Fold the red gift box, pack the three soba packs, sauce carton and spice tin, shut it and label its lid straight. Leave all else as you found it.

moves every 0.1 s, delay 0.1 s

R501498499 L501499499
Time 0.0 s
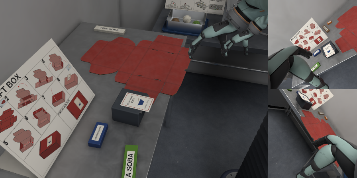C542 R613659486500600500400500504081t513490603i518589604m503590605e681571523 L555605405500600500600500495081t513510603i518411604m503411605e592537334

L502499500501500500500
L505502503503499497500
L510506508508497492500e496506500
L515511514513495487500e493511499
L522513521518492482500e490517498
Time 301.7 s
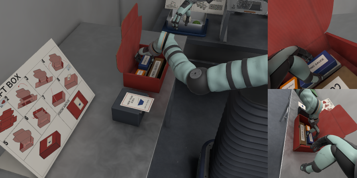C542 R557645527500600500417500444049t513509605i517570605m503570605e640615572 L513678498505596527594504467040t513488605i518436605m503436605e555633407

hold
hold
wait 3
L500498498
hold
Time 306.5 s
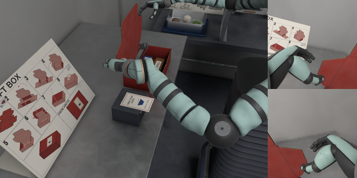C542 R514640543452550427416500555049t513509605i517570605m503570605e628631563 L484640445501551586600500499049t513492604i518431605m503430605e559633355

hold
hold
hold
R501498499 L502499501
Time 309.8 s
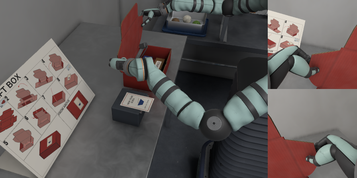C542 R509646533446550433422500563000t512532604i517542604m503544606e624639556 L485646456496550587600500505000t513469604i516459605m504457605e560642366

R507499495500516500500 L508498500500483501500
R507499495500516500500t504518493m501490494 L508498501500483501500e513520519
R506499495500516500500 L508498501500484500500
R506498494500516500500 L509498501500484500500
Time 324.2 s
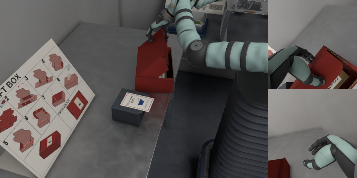C542 R537649545444557440427501569026t513520605i518559605m503559605e649612573 L527648500508600498598492483053t513497604i518431605m503432605e555616423

L506506498500500508500
L510511498501500513500
L512514498501500515500
L511515498501500516500
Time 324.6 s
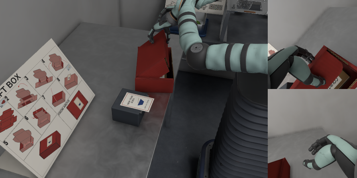C542 R537649545444557440427501569026t513520605i518559605m503559605e649612573 L530651500495600499598505483054t513498604i518431605m503432605e555621421

L510515498501500516500
L509516498501500515500
L508516498501500515500
L507514498501500514500
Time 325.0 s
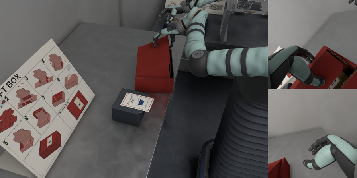C542 R537649545444557440427501569026t513520605i518559605m503559605e649612573 L533658499472596500594528483054t513498604i518431605m503432605e558627420

L504508498501500508500
hold
hold
L501499498500500493500i500501500m500501500e497495500
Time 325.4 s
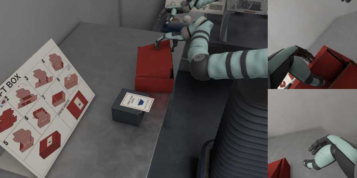C542 R537649545444557440427501569026t513520605i518559605m503559605e649612573 L534661499462593501591537484054t513498604i518431605m503431605e559629420

L503498497501499485500t500498500
L504498497501499482500t500501500i500501500m500501500
L504500497500499482500i500499500m500501500
L505503498499499482500t500502500m500500499
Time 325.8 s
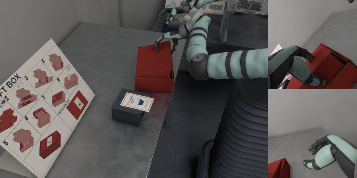C542 R537649545444557440427501569026t513520605i518559605m503559605e649612573 L536661499482598502597518485056t513498604i518430605m504428605e558628419

L505506498498500482500t500501500m500501500
L503510499497500483500t500499500i500499500
L502512499498500485500
L501507499499500491500
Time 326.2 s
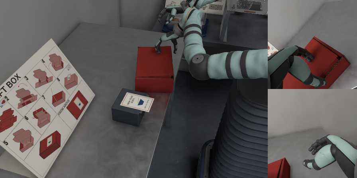C542 R537649545444557440427501569026t513520605i518559605m503559605e649612573 L538665499508600498599492485058t513499604i518428605m504428605e559628421

Li500501500
L501501498
Li500502500
L501499498500500500500t500495500i500504500m500503500
L502490494501500503500t500489500i500509500m500508500
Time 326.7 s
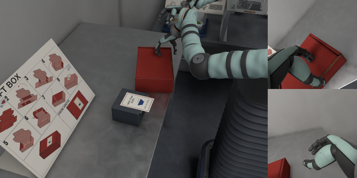C542 R537649545444557440427501569026t513520605i518559605m503559605e649612573 L538666498513599498598487485057t513498604i518427605m504429605e559628421

L504481490501501507500t500486500i500512500m500505500e493497491
L506484484502501511500t500489500i500505500m500505500e493500485
L507492479503501515500t500496500i500504500m500505500
L508496477503502517500t500497500m500504500
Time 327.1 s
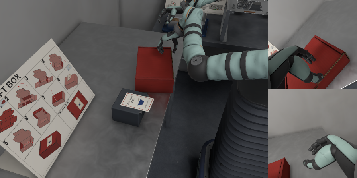C542 R537649545444557440427501569026t513520605i518559605m503559605e649612573 L539661494500600501599500484035t513485604i518437605m504436605e556630414

L508498477503502517500t500497500i500503500m500501500
L507498478503501517500t501484497i499511498m500504499
L507498478503501517500t500499500i500501500m500501500
L508499477503502517500t499503501i500497501
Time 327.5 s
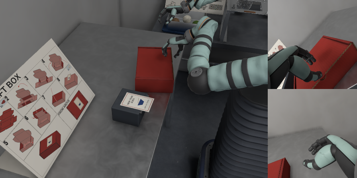C542 R537649545444557440427501569026t513520605i518559605m503559605e649612573 L542660484475597506595526482021t514476603i517444604m504440605e556635404

L509499477503502517500e498506481
L508498478503501517500m500499500e498505483
L507499478503501517500t500501500
L506502476503501516500
